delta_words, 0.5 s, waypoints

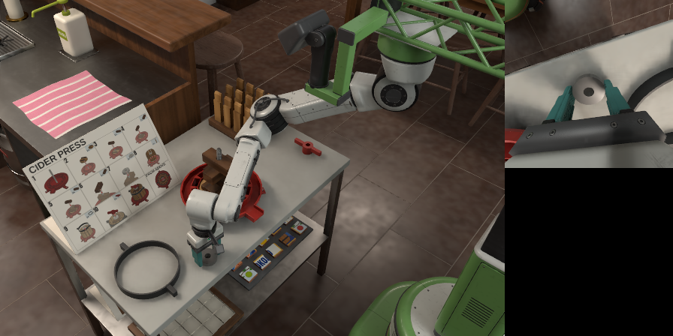R -134 1157 839, 0 100 0, -76 0 -65, 56. Base. Camera 1172, 0 69 72, 100 0 0

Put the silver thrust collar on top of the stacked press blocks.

R right 2 up 43 away 15 tipaway 0 close 10 B500500500
